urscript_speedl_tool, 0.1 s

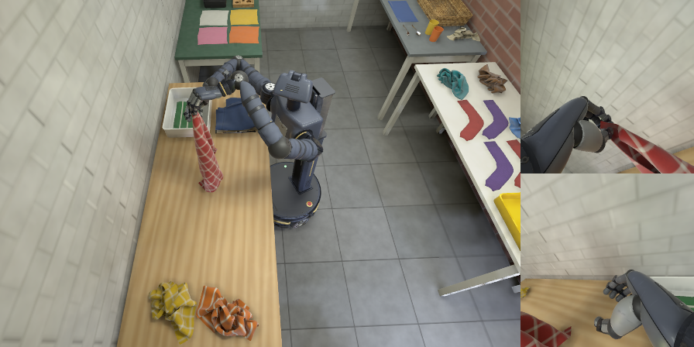R -379 1162 1083, 1 62 -79, -100 0 -1, 43, tips 15 18 124, 21 76 126, 4 76 125, -13 76 122, -28 79 109. L -277 832 828, -53 77 -36, 78 61 15, 0, tips 16 -47 121, 22 -59 126, 4 -54 124, -12 -51 122, -28 -53 109. Base. Camera 1423, -1 85 53, 100 1 0

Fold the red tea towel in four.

speedl(in_tool([0.000, 0.000, 0.000, 0.00, 0.00, 0.00]), a=5) # right
rq_move(139) # right
set_thumb([0.000, 0.000, 0.000]) # right
set_index([0.000, 0.000, 0.000]) # right
set_middle([0.000, 0.000, 0.000]) # right
set_ring([0.000, 0.000, 0.000]) # right
set_little([0.000, 0.000, 0.000]) # right
speedl(in_tool([-0.022, -0.008, 0.019, 0.02, -0.41, 0.53]), a=5) # left
rq_move(255) # left
set_thumb([0.000, 0.000, 0.000]) # left
set_index([0.000, 0.000, 0.000]) # left
set_middle([0.000, 0.000, 0.000]) # left
set_ring([0.000, 0.000, 0.000]) # left
set_little([0.000, 0.000, 0.000]) # left
set_base([0.000, 0.000, 0.00])
